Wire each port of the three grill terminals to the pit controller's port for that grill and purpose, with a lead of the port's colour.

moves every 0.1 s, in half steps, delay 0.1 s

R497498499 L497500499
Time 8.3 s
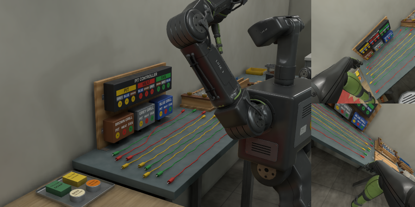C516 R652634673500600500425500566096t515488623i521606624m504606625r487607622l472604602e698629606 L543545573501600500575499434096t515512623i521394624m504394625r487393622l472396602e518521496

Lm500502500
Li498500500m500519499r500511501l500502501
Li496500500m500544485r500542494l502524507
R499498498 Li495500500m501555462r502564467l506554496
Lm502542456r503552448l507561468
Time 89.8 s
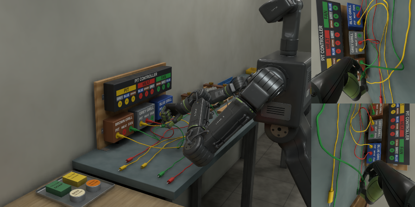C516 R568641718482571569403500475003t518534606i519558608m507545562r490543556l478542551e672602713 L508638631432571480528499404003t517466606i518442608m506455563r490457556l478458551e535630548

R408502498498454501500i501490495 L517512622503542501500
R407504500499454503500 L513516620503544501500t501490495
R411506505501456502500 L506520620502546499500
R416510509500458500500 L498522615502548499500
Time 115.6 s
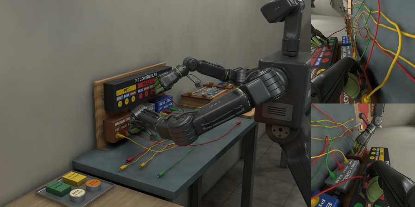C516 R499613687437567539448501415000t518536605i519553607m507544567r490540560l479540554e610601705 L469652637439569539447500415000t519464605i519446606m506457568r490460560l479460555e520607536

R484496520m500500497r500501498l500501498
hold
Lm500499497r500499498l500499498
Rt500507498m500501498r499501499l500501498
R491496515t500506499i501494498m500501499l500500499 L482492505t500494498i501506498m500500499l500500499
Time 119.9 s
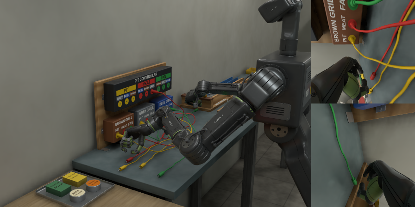C516 R558653769538571560416500554009t517530606i518564608m506543574r490540566l478539559e635615708 L470657596463570439586501449008t517470606i518436608m506457574r490460566l478461559e533626540

R507514507500502500500 L507514500502504499500
R511530514500506500500 L513530501502508499500
R509534511 L510536501500506500500
R505530504 L503530501
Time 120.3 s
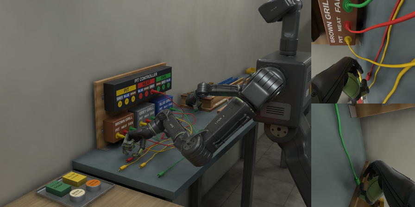C516 R559658771540571558417500556009t517530606i518564608m506543574r490540566l478539559e634616707 L472661596462571441584500446008t517470606i518436608m506457574r490460566l478461559e534627539

R504522500 L502522499
R502514496 L501514497
R501506497 L502506499
hold
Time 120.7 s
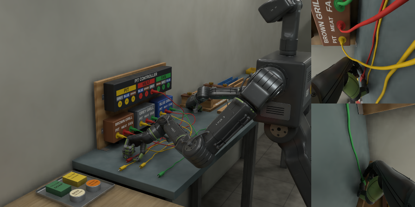C516 R560662771540571559417500556009t517530606i518564608m506543574r490540566l478539559e633618706 L471666596461571441584500446008t517470606i518436608m506457574r490460566l478461559e535629539

hold
R503498498t500505500i500495500 Lt501495500i500505500
hold
R503500498 L502500496
Ri501495500 Li501505500
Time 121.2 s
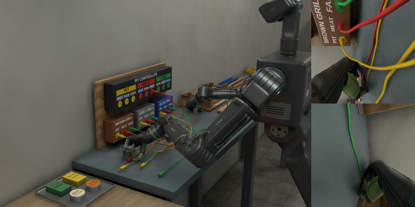C516 R560662771540571559417500556003t517534606i518561608m506543574r490540566l478539559e634618706 L472666597461571441584501446004t517467606i518439608m506457574r490460566l478461559e535629539

Rt500499499i500498499 Lt501501499i501502499
Rt501502498i501494497m500500497r500500498l500501498 Lt501497498i501506497m500500498r500500498l500499499
Rt501506496i501492495r500500497l501500497 Lt501493496i501509495m500500497r500500497l501500497
Rt501507496m501500497l501501497 Lt501491496i501509495m500500497l501499497
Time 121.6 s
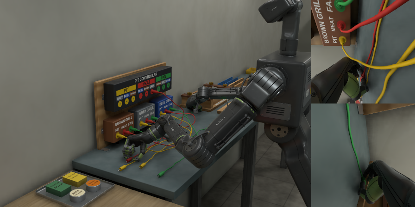C516 R560662771540571559417500556002t518534606i518559607m506543573r490540565l478539558e634618706 L472666596461571441584501446003t517466606i518441607m506457573r490460565l478461559e536629539

R502498496m501500497r500500497l501501497 Li502509495m500500497r500500497
R501490497t501507497i502492496m500500497r500500497 L502492499t501491496i502510495m500500497r500500497l501499498
R502478499t501509496i502490496m500500497l500500498 L502480499m500500497l500500498
R501454497t500506498i501493498m500500497r500500497l500500498 L502460499t501492497i501509496m500500497r500500497l500500498
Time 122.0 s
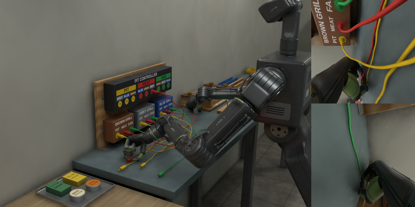C516 R560662771540571558417500556002t518534605i519559607m506543569r490540561l479540555e634618706 L472665596461571441584500446002t517466606i518441608m507457569r490460561l479460555e535629539

R499432491500494500500t500503499i500496499m500500497l500500498 L504440500500502500500t501495498i501506497m500500497l500500498
R496408479500480500500i500496498m500500497r500501497l500501498e529468526 L512416507500516500500t501496498i501505498m500500497r500499497l500499498
R492392462500466500500t500504498m500500497l500501498e544460531 L519400514498530501500m500500497l500499498
R485390443500458500500m500501498 L525394524498538501500l500499498
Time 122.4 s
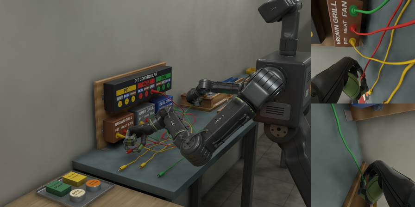C516 R559646768534571562412500547002t518534606i518558608m507543565r490541558l479541552e641611711 L473650598456571444579500439002t518466606i518441608m507457566r491459558l479459553e532624536

R478400429498456501500t500505497i501495497m500501498r500501499l500501499 L531402537500540500500t500495498i501506497m500499498r499499499e473464491
R471414414498456501500t500507497i501494496m500501499 L537412550500542500500t500494497i501507496r499499499l500499499
R465426406500456500500i502493496m500501499 L544422560500544500500t500493497m500499499
R461438399500456500500t501508496i502492495r499501499 L547432569500546500500t500494497m500499499r500499499
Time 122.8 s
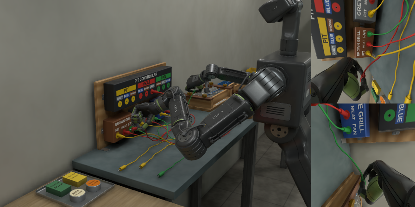C516 R554627755514571569402500520003t518534606i518559608m507544563r490541557l478542551e645606714 L478632606443570458560500420003t518466606i518442608m507456564r490459557l478459551e527619535

R460446395497458499500t501509495i502491495 L548442574500546500500t500495498i501506497
R456454391497458499500t501508497i501492496r500501499 L549452580500546500500i501505497r500499499
R454462392500456500500t501509496i501491495 L548460586500546500500i501506497
R451468394500456500500 L544466586500546500500t501493497i502507496
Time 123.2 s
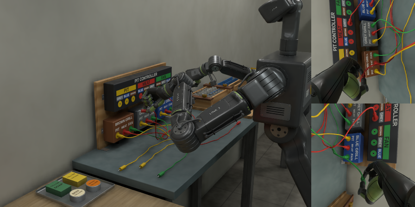C516 R544615733491571570401500487003t518534606i519559608m507545563r490542556l478542551e642604715 L488619624432570480528500404003t517466606i518442608m507455563r490458556l478458551e524615542

R448472393498456501500t501510495i501490494 L536472586500548500500t501492496i502508495
R443478397498452501500 L528482584500548500500t501491496i502509495
R438484404498450501500 L520488580500548500500t501490495i501510494
R434490424498448501500 L507494574500548500500
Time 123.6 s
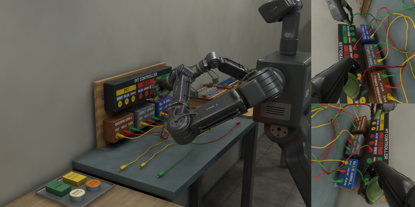C516 R529610707465571561413500450003t518534606i518559608m507545563r490543556l478542551e630604713 L497613647429570508488499401003t517466606i519442608m507455563r490457556l478458551e521611553

R434498442500448500500 L493500566499548498500
R440504470500454500500 L480504554501542497500
R451506494498462501500 L473506539502534499500
R466506506499472503500 L475506523501524502500
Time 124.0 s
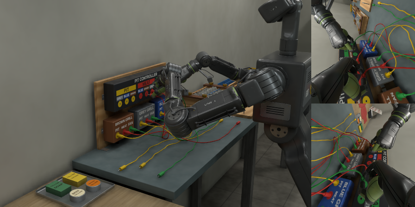C516 R514610696445571545437501422003t518534606i518559608m507545563r490543556l478542551e621602711 L494614662436571530457500410003t517466606i518442608m507455563r490457556l478458551e519606558

R478504510499482503500 L483504514501516502500
R490500507t501509496i502491496 L492500505502508499500t501491496i502509495
R500498500500498500500t500506497i501494497 L497500499502504499500t500494497i501506497
Rt501504498i501495498 Lt501495498i501505498
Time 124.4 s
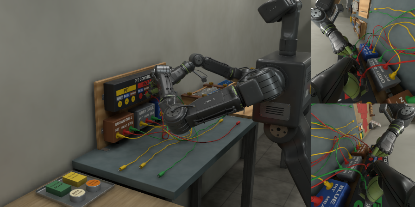C516 R509611697440571537447499415003t518534606i518559608m507545563r490543556l478542551e619602710 L491615665440570538447500415003t517466606i518442608m507455563r490457556l478458551e519605559

hold
hold
Rt500505498
hold
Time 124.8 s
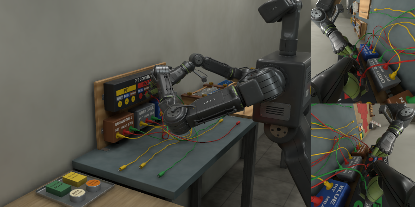C516 R509611697440571537447500415003t518534606i518558608m507545563r490543556l478542551e619602710 L491615665440570538447500415003t518466606i518442608m507455563r490457556l478458551e519605559

R502500499
hold
hold
hold
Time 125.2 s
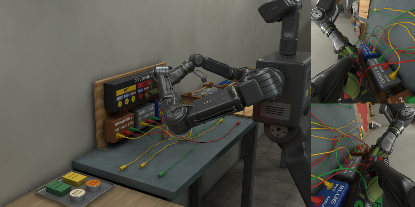C516 R509611697440571537447500415003t518534606i518558608m507545563r490543556l478542551e619602710 L491615665440570538447500415003t518466606i518442608m507455563r490457556l478458551e519606559

R500500504500498500500 L496498498499502498500
R498502508500496500500 L492502498498504497500
R497502509500496500500 L489504498498506497500
R495502510501496502500 L489504498498506497500
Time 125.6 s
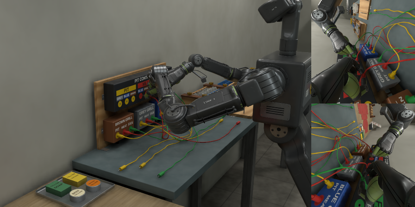C516 R508612699439571536449500414003t518534606i518558608m507545563r490543556l478542551e619602710 L489616665442572539444500417003t518466606i518442608m507455563r490457556l478458551e519605559

R495500508 L492500498
R496500505 L496498500
R497496502 L497496502
R496496500 L495496503
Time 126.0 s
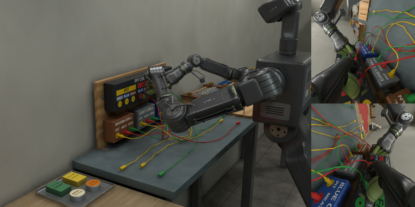C516 R507613701438570535450500413003t518534606i518559608m507545563r490543556l478542551e618602710 L488616665444573539443500418003t518466606i518442608m507455563r490457556l478458551e519604560

R497496502 L497494502
R497496502 L497494502
Ri501494497 L497494499
R498498501t501506498i501493497 Lt499495498i501506497
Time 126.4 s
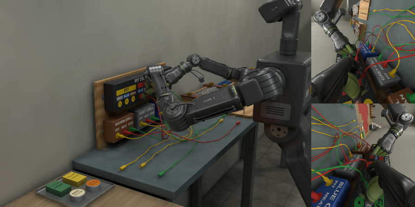C516 R506612701438570535450500413003t518534606i518558608m507545563r490543556l478542551e617601709 L487616666444573539443500418003t518466606i518442608m507455563r490457556l478458551e518604561

Rt501507497i502492496 L500498500t499494497i501507496
Rt501508496 Lt500493497i502508496
Rt501512494i502489493m500500501 Lt500490495i502511494m500500501
R498500501t502519489i503482488r499500501l500500501 L498498501t501483490i503516489r500500501l500501501
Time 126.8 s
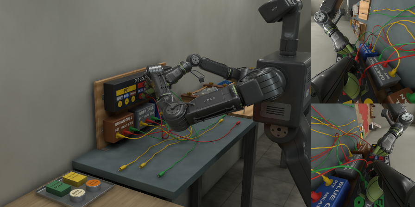C516 R506612701438570535450500413003t519534606i520558608m507545563r490543556l478542551e617601709 L487616666444573539443500418003t518466606i519442608m507455563r490457556l478458551e518603561

R497500502t502524485i504478484 L498498501t502476485i504522484
R496498505 L494498502i505522484
R494498506m500500499r500501499l501500499 L493498504r500499499l500499499
R493500507 L492498505m500500499
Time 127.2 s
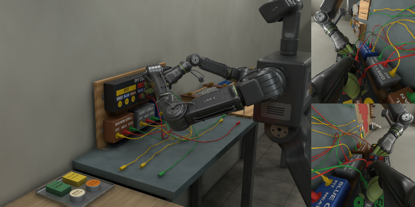C516 R506612701438570535450500413003t519534606i519558608m506545563r489543557l478542552e616601709 L486615666444573539443500418003t518466606i519442608m507455563r490457557l478459552e518603562

R491500508 L489498505t503476484i505523483
R489498509 L487498506
R489500512 L485498507
hold
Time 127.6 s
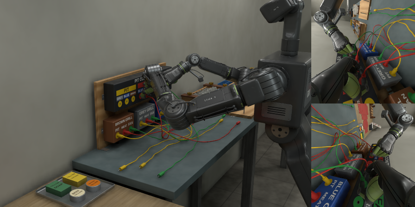C516 R505612701438570535450500413003t519534606i519558608m507545563r490543556l478542551e615601709 L485615667444573539443500418003t520466607i518442608m507455563r490457556l478458551e518603563

L488500503
hold
hold
hold
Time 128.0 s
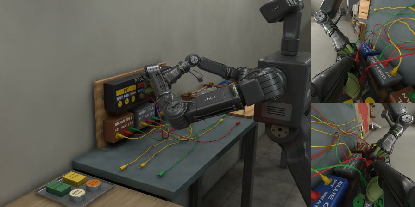C516 R505612702438570535450499413003t519534607i519558608m507545563r490543556l478542551e615601709 L485615667444573539443500418003t520466607i518442608m507455563r490457556l478458551e518602563

R503500501t501519489i504482489 L500500496t500481488i504518488
R509500496t500507497i501493497 L506500494t500493497i501507497
R511500495t500499500i500501500 L507500493t500501500i500499500
Rt501496500i500503500 Lt501504500i500497500
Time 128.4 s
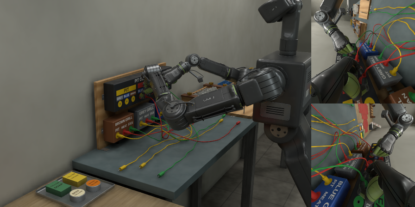C516 R505612702438570535450500413003t519534607i518559608m507545563r490543556l478542551e616601709 L485616667444573539443500418003t519466607i518442608m507455563r490457556l478458551e518603562

R515500490501502502500 L512500490500496504500t501504501i500497500
R521502484503502505500e519504507 L520500487504494507500t501503500
R522502483507504507500t500500499i500502500m500500501 L523502488504494507500t500500499
R519502485504504507500t499501500m500499505r500500503l500499501 L520502490504494507500t499499499i500498499m500501504r500501502l500501501
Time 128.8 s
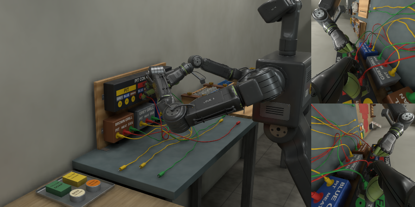C516 R509613700437567539448501415008t520530607i518561608m507545563r490543556l478542551e621602711 L488616665439570538446500416008t520470607i518439608m507455563r490457556l478458551e519605559

R511502491502502503500m500499506r500498506l501498505 Lt498499500m500502507r500502506l501503503
Rt499501500m500500506r500498504l500498504 L503498498501500502500m500501508r500502504l501502506
Rt499500500m500500506r500498506l501498504 Lm500500506r500502506l501501504
Rm500499505r500499505l500499505 Lm500500505r500501505l500500502
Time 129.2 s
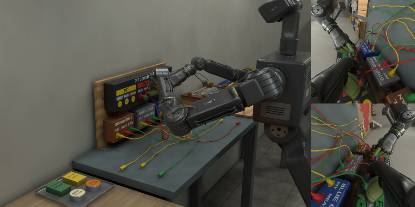C516 R510614699436566540447501415007t518531607i518563608m507544570r490541561l478539555e622603711 L489616664438568538447500415007t518469607i518437607m507456571r490459561l478460556e519606558

Rt499500500m500499504 Lr500501505l500500502
Lt499500499r500500502
R503494498 L503498498r500500501
L503498498l500500502
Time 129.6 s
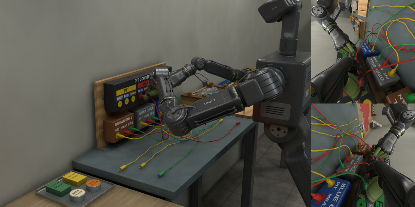C516 R510613699436566540447501415007t518531607i518563608m507543574r490540566l478539559e622603711 L489616664438568538447500415007t518469606i518437607m507457574r490460565l478460557e519606558

L503498498
hold
Ll501500501
Ll501501501
Rt500505500i500494500 L501498497t500495500i500505500
R500498500 L496498498
Ri500494500
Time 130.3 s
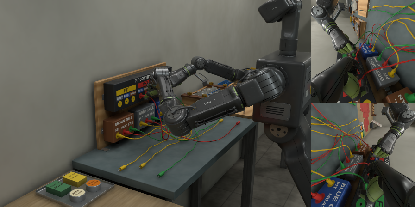C516 R510613699436566540447501415003t518534607i518560609m507543574r490541566l478539559e622603711 L489616664438568538447500415004t517467606i518439608m507457574r490460566l479461560e519606557

R500498500i501494500 L499498498i501505500
R499496498i501494499 L500498500
R499494498t500497500i500499499 L501496502t500504500i500505500
R496494500t500501499i500496498m500500499 L498496504i500505500
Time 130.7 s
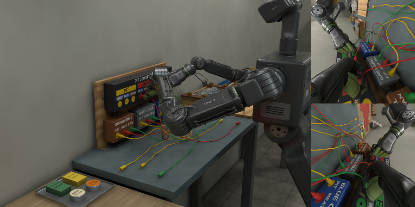C516 R509613699436566540447501415000t518536607i519553609m507543574r490541566l478539559e622603711 L488617665438568538447500415000t517464606i519445608m507457574r490460566l479461560e519606558

R492494503t500505497i501494496m500500497r500500497l501500498 L493496504
R492496505t501507496i502493496 L491498504t500499500i500501499
R489498509i501493496m500500497r500500497l501501497 L489498502t501494498i501503497m500500498r500500498l500499498
R486498511t500507497m500500497r500500497l501501497 L487496501t500492497i501506496m500500497r500500497l501500497
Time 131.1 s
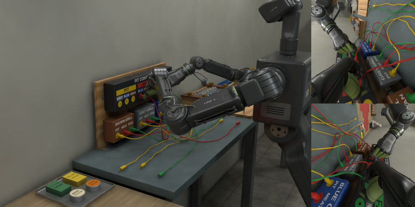C516 R508613700436566540447500415000t518537605i520553607m507543571r490540563l479539558e620602710 L488616666438568538447500415000t518467606i519447608m507457574r490460566l479461560e519606559

R484498513t500506498m500500497 L483498504t500492497m500500497
R484496515m500500497r500500497l500500498 L480498506m500500497r500500497l501500497
R479496519m500500497r500500497l500500498 L477498508m500500497r500500497
R479496519 L475498506m500500497l500500497
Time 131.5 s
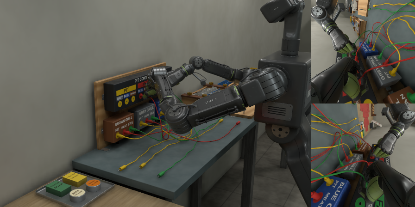C516 R508613700436566539448501415000t519538603i519552606m507543568r490540560l479540554e619602709 L487616666438568539447500415000t519465605i519447607m507457570r490460562l479461556e519605561

Rm500500497r500501497l500501498 Lm500500497r500500497l500500498
hold
R481494519 Lm500500497r500499497l500499498
Rm500501498r500501499l500501499
R480494520 L474498507
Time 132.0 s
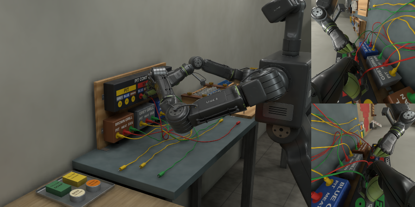C516 R507613700436566539448501415000t519537603i519552605m507544564r490541557l478541552e618602709 L487616666438568539447500415000t519465605i519447607m507457565r491460558l479460553e519605561

R476494522 L469498508m500499498r499499499l500499499
Ri501494499r499501499
hold
Lm500499499r500499499l500499499
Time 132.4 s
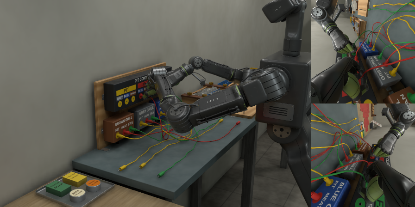C516 R507613700436566539448500415000t519537603i520552605m507545563r490543556l478542551e618602709 L487616666438568539446500416000t519465605i519447606m507455563r490459557l478459552e519605561

R476494522
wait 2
L469496508
R485494517t499504500i500496500m500500501r500500501 L476496504t499494498i501506498m500500501r500499500
R498494508t498500502i499502502m500499505r500499502l500500502 L490498495t499499500i500499500m500501505r500500503l500501501
R512494500t498495503i498509502m500499506r501498507l501498504 L503498486t498504502i499492501m499501506r500502508l500501504
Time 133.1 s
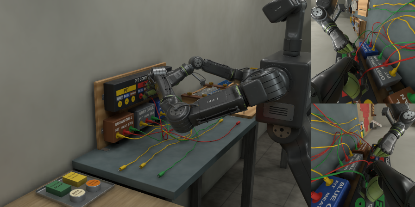C516 R507613700436566539448501415000t519537603i520552605m507544563r490542557l478542551e619603710 L487616666438568539447500415000t519464605i519447606m507455563r490458556l478458551e519606560

R521494491t498493504i498511502m500499507r500498508l501498507 L514498481t499506503i499490502m499501505r500502508l501502505
R532488484500506500500t499493502i498511502m500500504l501498506 L528490477500494500500t499506502i499491502m500500503r500501504
R542474477500516500500t500497500i499506501r500500504 L536474472502482499500t499502500m500500502r500500502l500501502
R559466481498530501500i500501500m499500504 L536466453502468499500t500500499i500499500m500500505r500500502l500500502
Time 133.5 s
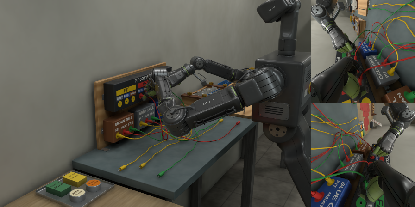C516 R511612699438566542444501417008t517530607i518564608m507543571r490540565l479539558e624603712 L489616663436568536450500413009t518470607i518436608m506456569r490460564l479460556e519607556

R578474492497544499500l500500501 L527474430502456499500l500500502
R593492511496550498500 L508490409502450499500
R601508530496552498500 L489510395501448497500l500500502
R602524544496550498500 L475526388501450497500
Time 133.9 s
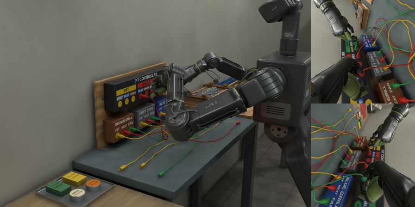C516 R530608700454567559420499440008t518530606i518564608m506543574r490540566l479539560e636604714 L493612646428568515481501402009t518470606i518436608m506456574r490460566l478460558e521610546

R601536549499546498500 L468536387499454498500
R600544552499544498500 L463542391499456498500
R598548556498542497500 L460546395499458498500
R595552558498542497500 L459552396499460498500l501501500
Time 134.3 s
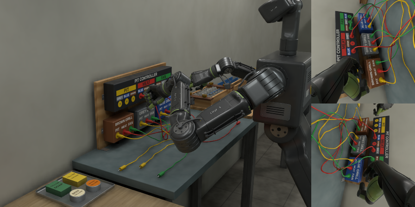C516 R550615710474567569406498467008t518530606i518564608m506543574r490540566l479539560e650605715 L487619624428569492512502401009t518470606i518436608m506456574r490460566l478460559e524613534

R590556558499540498500 L457556400499462498500e526502433
R587562558499540498500 L456558402500460500500
R583566558497544499500 L454562403500458500500
R576570555497546499500 L456570409502456499500
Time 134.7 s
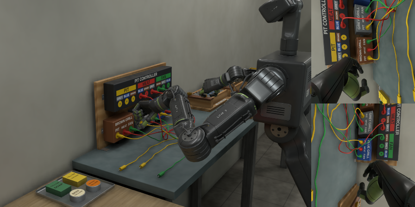C516 R573630725500569572400498501008t518530606i518564608m506543574r490540566l479539560e671601713 L476633598436570469545501411009t518469606i518436608m506456574r490460566l479461559e532615517

R572578553498548497500 L456576417501454497500
R559576543498548497500 L464574433499454498500
R538568530499542498500e485538488 L474566452500458500500
R521552518500534500500 L485554474500466500500
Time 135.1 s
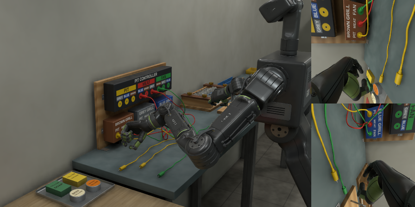C516 R587645735523570567405499532008t518530606i518564608m506543574r490540566l479539560e674604711 L469647582449571451569501428009t518469606i518436608m506456574r490460566l479461559e535619516

R508532509500524500500 L492536488500476500500
R503518501500514500500 L498520497500486500500
R501506497
hold
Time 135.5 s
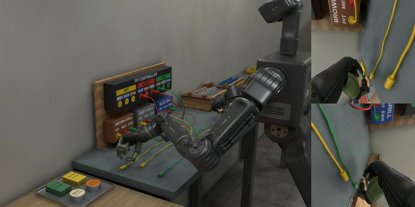C516 R590654737535571561413500550008t518530606i518564608m506543574r490540566l479539560e670611709 L467657578459571442582500443009t518469606i518436608m506456574r490460566l479461559e537624521

hold
R502498499 L502498499
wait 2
R500498500 L500500500
hold
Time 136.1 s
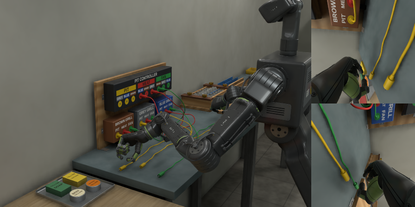C516 R590654737535571561414499550008t518530606i518564608m506543574r490540566l479539560e670611709 L467657578459571442582500443009t518469606i518436608m506456574r490460566l479461559e537624522

hold
R502498499
hold
R504500502 L502500499
R519508519500498500500 L498516497500494500500
R534518535499496498500 L494530494500490500500
